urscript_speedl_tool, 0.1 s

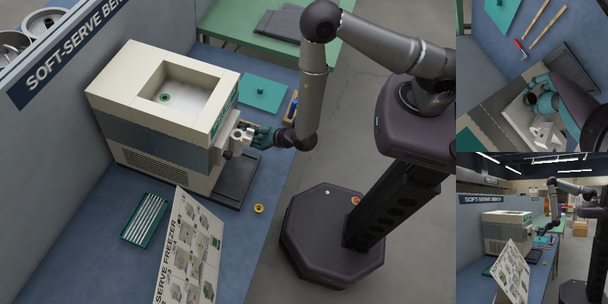R 95 933 719, -94 3 35, 14 94 31, 6, tips -2 32 125, 32 61 125, 6 45 70, -10 42 62, -21 41 56. Base. Camera 1188, 3 83 55, 100 -4 0

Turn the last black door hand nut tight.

speedl(in_tool([0.000, 0.000, 0.000, 0.00, 0.00, 0.00]), a=5)
rq_move(255)
set_thumb([0.039, -0.027, 0.011])
set_index([-0.010, 0.001, 0.004])
set_middle([0.000, 0.000, 0.000])
set_ring([0.000, 0.000, 0.000])
set_little([0.000, 0.000, 0.000])
set_base([0.000, 0.000, 0.00])
